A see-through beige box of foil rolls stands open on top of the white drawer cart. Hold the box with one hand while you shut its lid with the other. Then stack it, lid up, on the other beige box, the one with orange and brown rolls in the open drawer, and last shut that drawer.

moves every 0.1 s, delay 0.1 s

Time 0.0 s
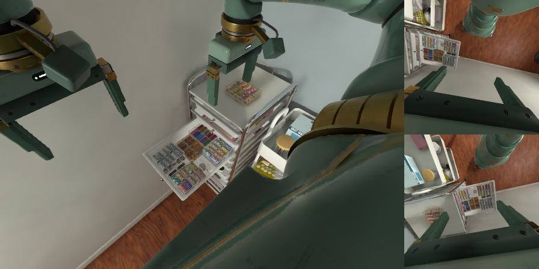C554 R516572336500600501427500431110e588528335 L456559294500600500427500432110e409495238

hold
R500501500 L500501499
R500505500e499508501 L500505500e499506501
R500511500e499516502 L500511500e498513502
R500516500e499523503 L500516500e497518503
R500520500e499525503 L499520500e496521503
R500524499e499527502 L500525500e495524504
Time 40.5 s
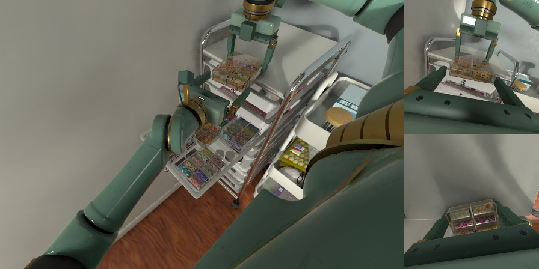C554 R532577372500600500581499441099e592532332 L516575346559504580580499441110e444588243

L472497462499497501500
L468497456498496501500
L466496454497496501500
L468496455497496502500e501527456
L474496463498496502500e527530457
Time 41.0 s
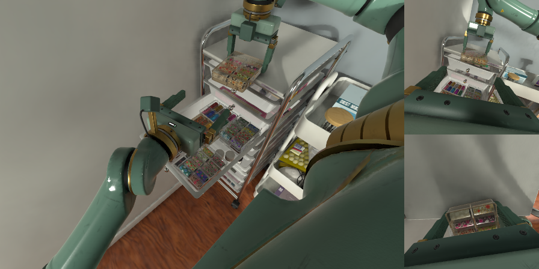C554 R532577372500600500581499441099e592533332 L499574324553509584585499447110e436602222

L483498474e544526467
L490499485499499500500e541517480
Le524508491
hold
hold
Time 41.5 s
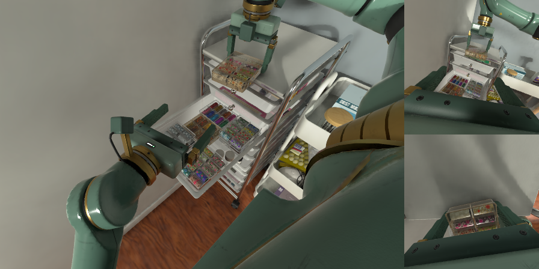C554 R532577372500600500581500441099e592533332 L493573317551511586586499449110e450610213

R500500499
hold
hold
L500499499e493499500
Le492498501
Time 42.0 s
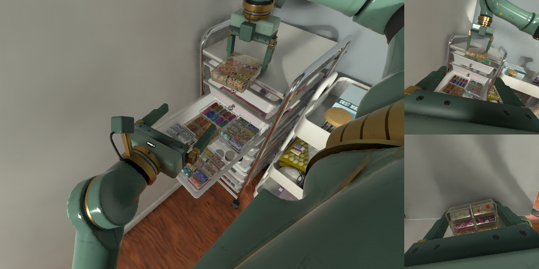C554 R532577372500600500581499441099e592533332 L493573317551510586586499449110e449609213

hold
hold
R500499499
R501494499501500500500e501496499 L501495499e506496499
R501486499e502490498 L502486499500500501500e506488499
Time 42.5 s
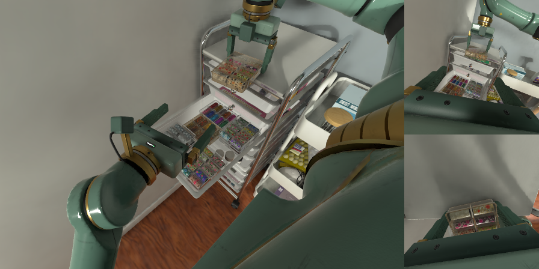C554 R532577372500600500581500441099e592533332 L493573317551511586586499449110e449609213

R501478499501500501500e501484498 L502478498501500501500e501479499
R501473499e499482499 L500473499e496474501
R500472499e498482499 L499473499e495473501
R500475500e498482499 L500475499e495474500
R500478500e498482499 L500479500e497475498
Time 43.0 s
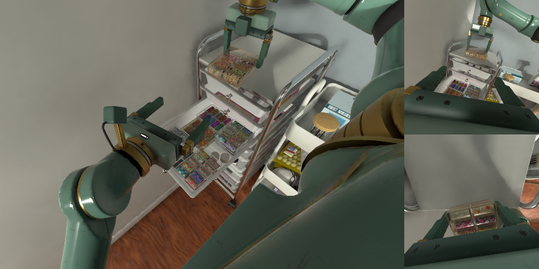C554 R528575375500600501581501441099e588535335 L489571321551510586586500449110e444608217

R500479500e498482499 L500480500e498475498
R500479499e498482499 L499479500e497475498
R500480499e498483499 L499480500e497476498
R499483500e497485499 L499482500e498477497
R499488501e497487500 L500488500e498479495
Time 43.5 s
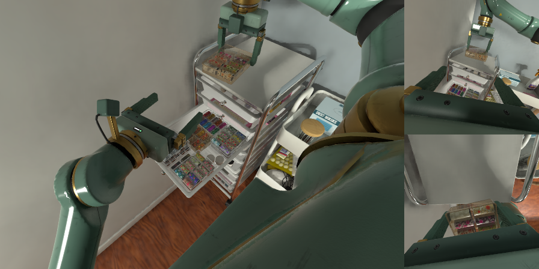C554 R524576379500600501581501441099e583537339 L486572325551510586586500449110e439606220

Re498495500 L500497500499500499500e498489496
R500499499500500500500
hold
R500498500
hold
